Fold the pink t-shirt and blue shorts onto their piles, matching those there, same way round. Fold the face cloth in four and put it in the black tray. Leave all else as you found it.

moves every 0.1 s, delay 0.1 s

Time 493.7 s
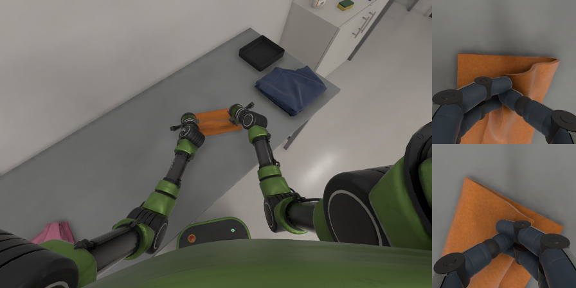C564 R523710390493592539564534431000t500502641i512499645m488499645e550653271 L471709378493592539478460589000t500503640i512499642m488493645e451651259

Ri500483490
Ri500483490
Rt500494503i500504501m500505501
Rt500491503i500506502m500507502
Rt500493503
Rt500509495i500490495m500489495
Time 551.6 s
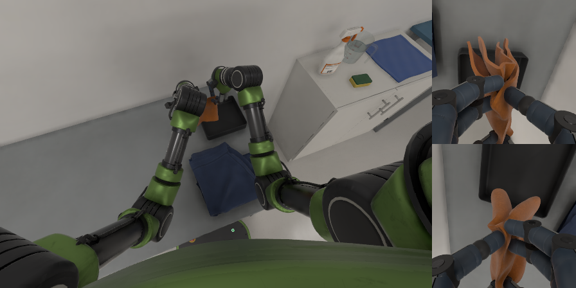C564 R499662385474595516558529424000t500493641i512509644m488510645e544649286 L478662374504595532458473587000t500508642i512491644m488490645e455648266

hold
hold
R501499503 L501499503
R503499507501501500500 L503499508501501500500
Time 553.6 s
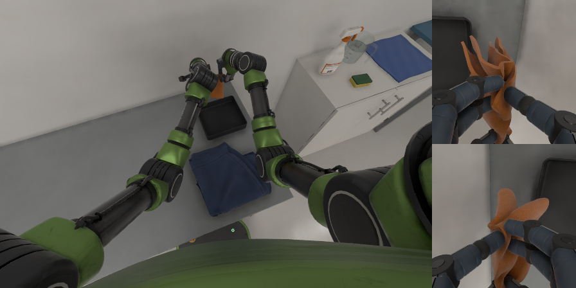C564 R507667421470589533544544422000t500493641i512509644m488510645e545641304 L486667413501589545469457585000t500508642i512491644m488490645e462635290

R500507519504502501500 L499507520505501502500
R500504514504501501500 L499505514504501501500
R500502507 L499502508
R500500503
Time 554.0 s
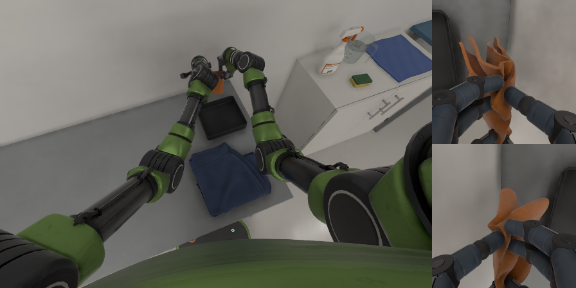C564 R508670428469587538542548423000t500493642i512509644m488510644e545638308 L486670420500587550471452583000t500508642i512491644m488491645e463631295

Rt500519490
hold
hold
Rm500483492
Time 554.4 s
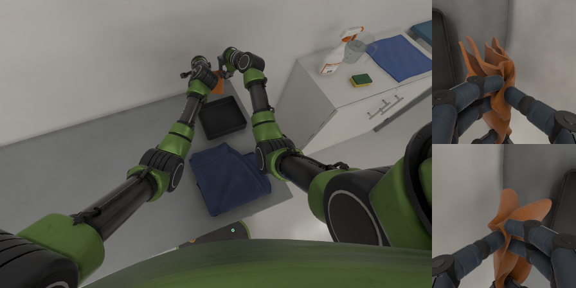C564 R508670429469587538542549423000t500493642i512509644m488510645e545638308 L486670420501587550471452583000t500508642i512491644m488491645e463631295

hold
R498498498 L498498498
hold
hold
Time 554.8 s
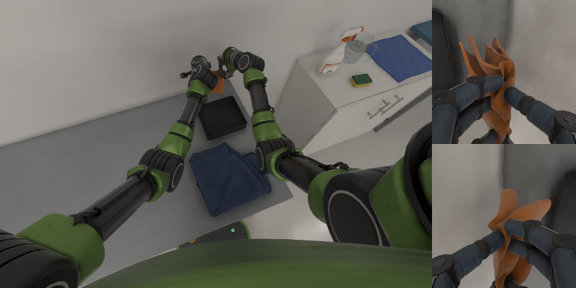C564 R507670429469587538542549423000t500493642i512509644m488510645e544638308 L486670420501587550471452583000t500508642i512491644m488491645e463631295

hold
hold
hold
hold
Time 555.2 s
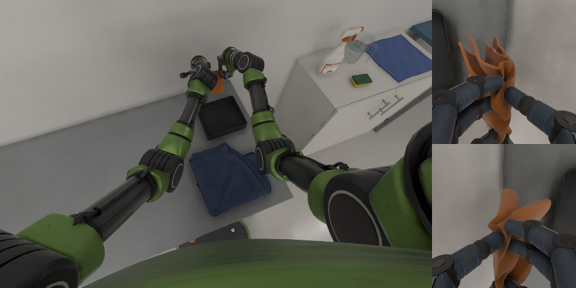C564 R507670429469587538542549423000t500493642i512509644m488510645e544638308 L485670420501587550471452583000t500508642i512491644m488491645e463631295

hold
hold
hold
hold
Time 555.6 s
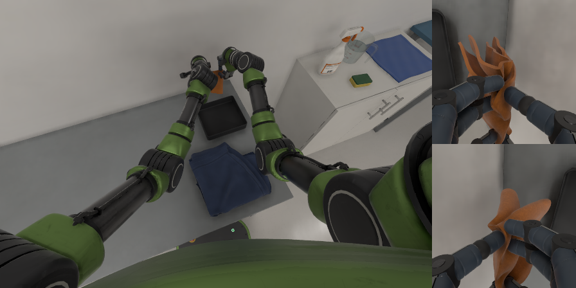C564 R507670429469587538542549423000t500493642i512509644m488510645e544638308 L485670420501587550471452583000t500508642i512491644m488491645e463631295

hold
R499503499 L499503499
R499507499 L499507499
R499512499 L499513500
R500516499 L499516500
